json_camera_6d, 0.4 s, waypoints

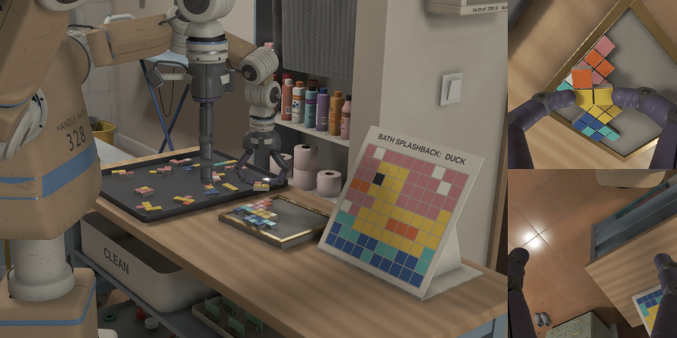R -69 -16 1089, -1 95 32, -4 -32 95, 126, tips 0 -74 146, 0 74 147. L 18 42 1809, -2 95 32, 100 3 -5, 32, tips 0 26 130, 0 -23 131. Base. Camera 688, 1 -95 -32
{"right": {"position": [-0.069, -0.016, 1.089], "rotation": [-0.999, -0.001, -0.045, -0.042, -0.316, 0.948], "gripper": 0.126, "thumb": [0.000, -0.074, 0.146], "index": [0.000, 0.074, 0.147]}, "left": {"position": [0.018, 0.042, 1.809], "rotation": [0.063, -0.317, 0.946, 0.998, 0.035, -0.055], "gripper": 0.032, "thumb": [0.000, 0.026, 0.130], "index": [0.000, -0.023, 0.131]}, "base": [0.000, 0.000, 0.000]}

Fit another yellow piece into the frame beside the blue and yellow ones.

{"right": {"position": [-0.069, -0.015, 1.089], "rotation": [-0.999, 0.000, -0.045, -0.042, -0.315, 0.948], "gripper": 0.126, "thumb": [0.000, -0.074, 0.146], "index": [0.000, 0.074, 0.147]}, "left": {"position": [0.038, 0.063, 1.757], "rotation": [0.463, -0.288, 0.838, 0.886, 0.165, -0.433], "gripper": 0.017, "thumb": [0.000, 0.021, 0.128], "index": [0.000, -0.015, 0.127]}, "base": [0.000, 0.000, 0.000]}
